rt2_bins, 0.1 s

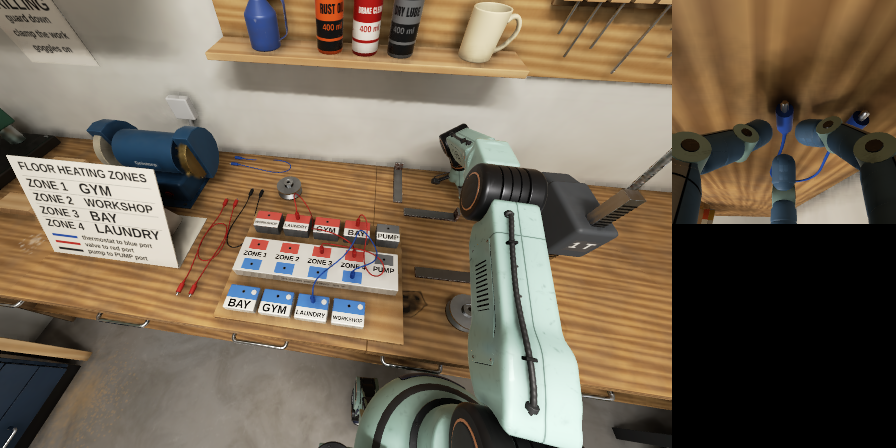R 693 -185 31, 4 -52 -85, 91 -33 25, 21, tips 0 -18 147, 16 9 146, -16 9 146. Base. Camera 41 219 675, 57 7 -82, 13 -99 0

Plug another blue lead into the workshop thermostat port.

0 128 128 125 128 128 128 218 128 128 128 128 128 128 128 128 128 128 128 128
